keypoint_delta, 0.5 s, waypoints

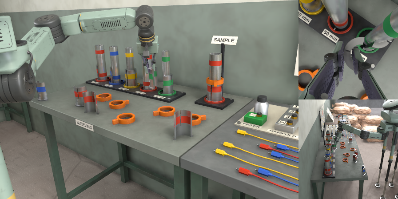R -10 274 1172, 4 90 44, 99 1 -10, 14. Base. Camera 412, -2 34 94, 100 5 0

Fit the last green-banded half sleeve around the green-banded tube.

R504512573558507479527503472
